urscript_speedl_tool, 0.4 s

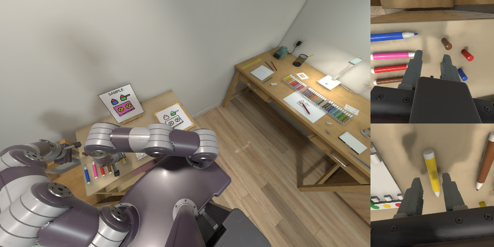R -416 808 195, -15 96 25, -83 2 -56, 35. L -656 747 184, -13 99 8, -32 -12 94, 34. Base. Camera 859, 0 87 48, 100 0 0

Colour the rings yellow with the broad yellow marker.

speedl(in_tool([-0.047, 0.006, 0.093, 0.00, 0.01, 0.01]), a=5) # right
rq_move(161) # right
speedl(in_tool([0.000, 0.001, 0.001, 0.00, 0.00, 0.00]), a=5) # left
rq_move(163) # left
set_base([0.000, 0.000, 0.000])
